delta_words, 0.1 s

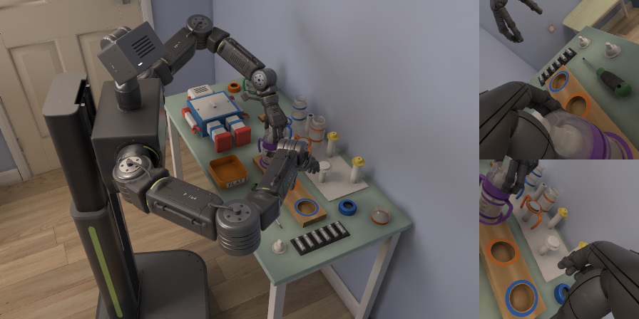R 183 944 965, 0 100 0, 57 0 82, 80, tips 13 -7 104, 18 85 105, 3 85 105, -11 86 102, -24 84 88. L 118 997 1220, 0 100 0, -43 0 90, 55, tips 12 -1 104, 20 -69 106, 5 -69 105, -9 -36 47, -18 -35 42. Base. Camera 1147, 0 67 74, 100 0 0

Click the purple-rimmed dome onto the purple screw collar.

R right 0t500500500i500500500r500500500l500500500 L up 10 open 13t500507500i500490500m500491500r500501501l500500502 B500500500
